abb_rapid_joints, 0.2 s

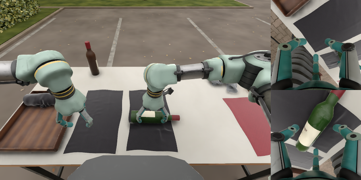R joints 92 24 -103 109 115 -93 -68, 447 -72 890, 0 0 -100, -100 0 0, 103, tips 0 -59 147, 52 30 147, -52 30 147. L joints 100 51 -98 132 -118 103 48, 372 212 968, 0 0 -100, 100 1 0, 59, tips 0 37 146, 33 -19 146, -32 -19 147. Torso joints 359. Base. Head 0 45. Camera 108 1 1396, 70 0 -71, 0 -100 0
T_ROB_R: MoveAbsJ [92.0,24.3,-103.2,108.7,115.0,-92.6,-67.8], vmax, fine, tool0;
T_ROB_R: g_MoveTo 103.4;
T_ROB_R: Set_thumb [0.0,-59.2,147.0];
T_ROB_R: Set_index [52.0,30.1,146.7];
T_ROB_R: Set_middle [-51.7,30.1,146.8];
T_ROB_L: MoveAbsJ [100.1,50.8,-97.7,131.9,-117.9,103.4,48.5], vmax, fine, tool0;
T_ROB_L: g_MoveTo 58.8;
T_ROB_L: Set_thumb [0.0,37.1,146.4];
T_ROB_L: Set_index [32.6,-18.9,146.1];
T_ROB_L: Set_middle [-32.4,-18.8,146.8];
Set_torso [359.0];
Set_base [0.0,0.0,0.0];
Set_head [0.1,44.9];

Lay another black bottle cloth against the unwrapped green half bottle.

T_ROB_R: MoveAbsJ [94.3,24.8,-102.9,110.1,117.6,-93.3,-67.1], vmax, fine, tool0;
T_ROB_R: g_MoveTo 86.4;
T_ROB_R: Set_thumb [0.0,-47.2,147.0];
T_ROB_R: Set_index [42.0,24.1,146.7];
T_ROB_R: Set_middle [-41.7,24.1,146.8];
T_ROB_L: MoveAbsJ [99.0,48.0,-96.9,132.4,-118.4,103.2,52.0], vmax, fine, tool0;
T_ROB_L: g_MoveTo 59.0;
T_ROB_L: Set_thumb [0.0,37.3,146.4];
T_ROB_L: Set_index [32.7,-19.1,146.0];
T_ROB_L: Set_middle [-32.1,-19.2,146.1];
Set_base [0.0,-0.1,0.0];
Set_head [0.2,44.9];
